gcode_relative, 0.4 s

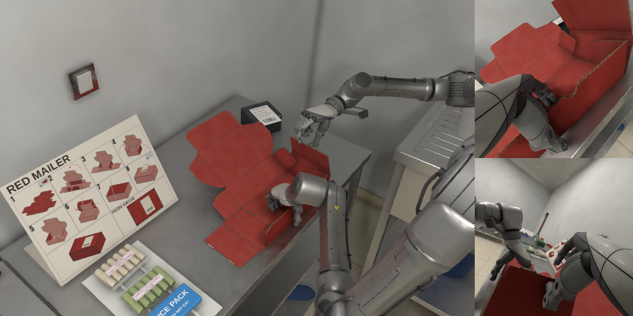R 564 -106 168, 4 62 -78, 31 74 60, 23, tips 15 24 122, 17 78 123, 7 47 80, -11 43 71. L 516 38 19, -6 -10 -99, -95 30 2, 73, tips 11 -5 134, 25 -94 135, 7 -94 133, -11 -90 131. Base. Camera 67 854 1001, 48 -60 -64, -78 -62 1

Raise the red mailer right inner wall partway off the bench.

T1 G91 G1 X-7.5 Y-93.6 Z-16.0 A5.6 B-0.2 C0.1 S22.9
T1 M100 (thumb) -0.7 -1.2 -0.1
T2 G91 G1 X-0.4 Y-1.0 Z0.3 A0.0 B0.0 C0.0 S72.9
